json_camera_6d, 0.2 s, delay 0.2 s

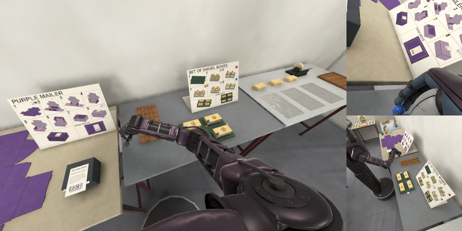R -246 127 637, 0 65 76, -90 -33 28, 9, tips 12 29 104, 20 50 105, 6 51 105, -8 35 51, -18 34 46. Base. Camera 645, 0 -66 -75
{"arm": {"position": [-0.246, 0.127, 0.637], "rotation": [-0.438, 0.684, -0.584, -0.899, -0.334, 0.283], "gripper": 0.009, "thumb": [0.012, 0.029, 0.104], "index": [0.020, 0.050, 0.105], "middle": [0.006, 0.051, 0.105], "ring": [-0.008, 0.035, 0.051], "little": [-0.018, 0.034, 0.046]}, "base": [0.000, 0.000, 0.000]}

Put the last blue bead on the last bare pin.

{"arm": {"position": [-0.127, 0.113, 0.621], "rotation": [-0.507, 0.652, -0.564, -0.862, -0.382, 0.334], "gripper": 0.000, "thumb": [0.013, 0.035, 0.102], "index": [0.019, 0.046, 0.104], "middle": [0.006, 0.048, 0.104], "ring": [-0.008, 0.036, 0.049], "little": [-0.018, 0.034, 0.045]}, "base": [0.000, 0.000, 0.000]}
